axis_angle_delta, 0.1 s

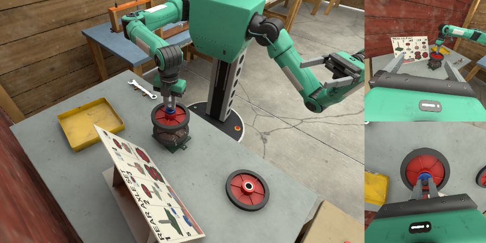R 642 101 203, 0 0 -100, -26 97 0, 18. L 428 505 401, 71 -69 -15, -70 -71 -8, 110. Base. Camera 1113 488 764, -56 -39 -73, -59 81 2

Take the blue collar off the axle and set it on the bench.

right position: 0.0 0.0 0.4; rotation: -0.04 0.00 -1.00 0.2; gripper: 0.0
left position: 0.2 -0.5 -0.2; rotation: 0.55 0.73 0.40 0.6
base: 0.0 0.0 0.0
